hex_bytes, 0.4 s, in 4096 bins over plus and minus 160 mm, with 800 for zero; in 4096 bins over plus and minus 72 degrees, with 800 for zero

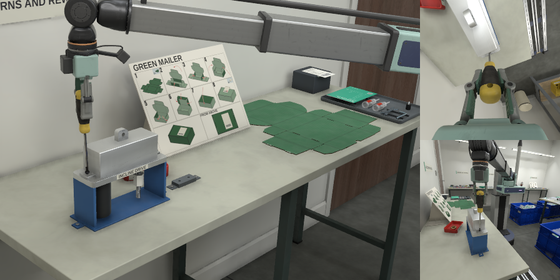R -263 508 1403, 0 100 -1, 43 -1 -90, 31. Camera 1581, 2 38 93, 100 -5 0

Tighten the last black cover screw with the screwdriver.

80A7CD8028007FBD80B6D
